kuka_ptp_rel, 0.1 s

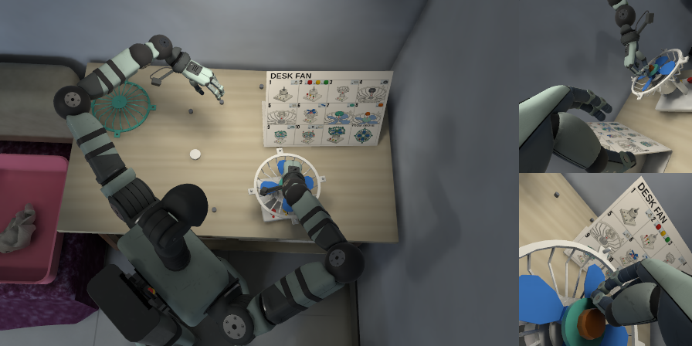R joints 125 20 59 114 38 9 -36, 482 9 185, 3 3 -100, 78 63 4, 0, tips 21 44 99, 19 48 105, 3 39 101, -8 37 47. L joints 171 65 6 94 13 -62 -97, 462 335 313, 15 -36 -92, -33 86 -39, 53, tips 12 -6 104, 20 -72 105, 5 -72 105, -8 -34 55. Torso joints 701. Base. Camera -7 -260 1580, 29 23 -93, 71 -70 5

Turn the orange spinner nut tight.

R: PTP_REL {A1 0.00, A2 -0.08, A3 0.02, A4 -0.03, A5 0.01, A6 0.01, A7 0.06}
R: SET_thumb({thumb_x -0.3, thumb_y -4.9, thumb_z 2.4})
R: SET_index({index_x 0.6, index_y 2.6, index_z 1.5})
R: SET_middle({middle_x 0.7, middle_y 2.2, middle_z 1.8})
R: SET_ring({ring_x -0.5, ring_y 0.4, ring_z -1.5})
L: PTP_REL {A1 0.05, A2 0.01, A3 -0.03, A4 0.02, A5 0.02, A6 0.00, A7 -0.01}
L: GRIP(52.9)
